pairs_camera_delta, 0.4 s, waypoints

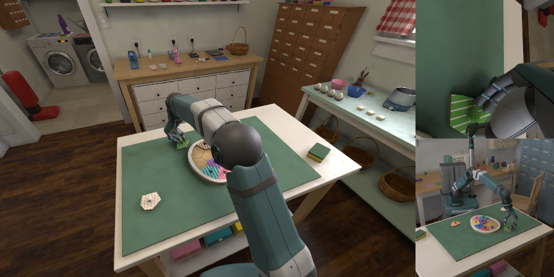R -130 5 804, 41 61 68, -85 -1 52, 27, tips 15 25 125, 24 67 125, 6 67 126. Base. Camera 574, 0 -75 -66

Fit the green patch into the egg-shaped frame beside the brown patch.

position x=+3 y=+2 z=+4 rotation rx=-0.1 ry=+14.0 rz=+37.2 grip=+1 thumb thumb_x=+0 thumb_y=+0 thumb_z=+0 index index_x=+0 index_y=+0 index_z=+0 middle middle_x=+0 middle_y=+0 middle_z=+0 | base forward=+0 left=+0 turn_left=+0.0
